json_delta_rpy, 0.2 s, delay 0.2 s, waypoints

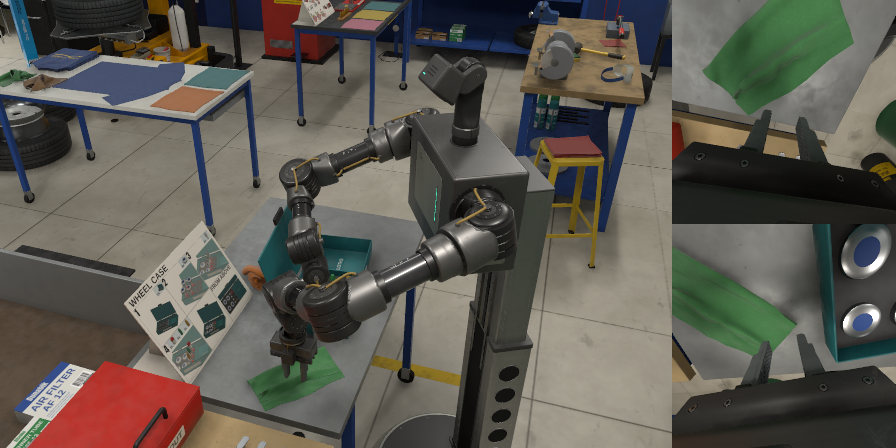R 414 -23 933, -2 5 -100, -38 -92 -4, 36. L 500 145 945, 0 -1 -100, -89 46 -1, 36. Base. Camera 557 1325 2168, -12 -83 -54, -99 15 -2

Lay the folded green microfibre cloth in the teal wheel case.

{"right": {"position": {"x": -0.1, "y": -5.1, "z": -4.3}, "rotation": {"roll": 0.5, "pitch": 1.9, "yaw": -16.6}}, "left": {"position": {"x": -51.6, "y": -12.2, "z": -8.0}, "rotation": {"roll": -2.4, "pitch": 0.4, "yaw": 14.8}}, "base": {"forward": 0.0, "left": 0.0, "turn_left": -0.1}}
